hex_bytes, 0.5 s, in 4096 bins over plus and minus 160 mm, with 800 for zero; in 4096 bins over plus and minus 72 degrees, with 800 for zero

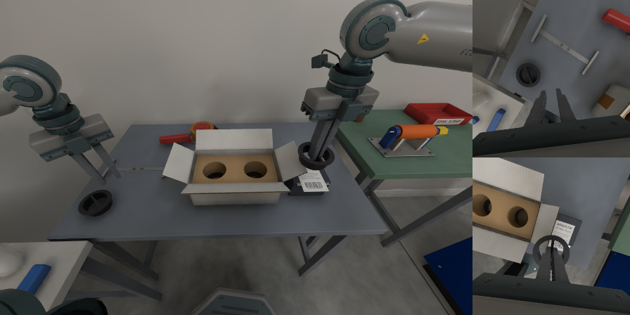R 206 301 323, 1 100 -1, 98 0 19, 5. L -356 371 303, 1 100 0, 75 0 66, 26. Base. Camera 503, 0 70 71, 100 0 0

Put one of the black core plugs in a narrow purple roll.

AA83219E4800800800FFF9BF5539968017FD76BCC1800800800
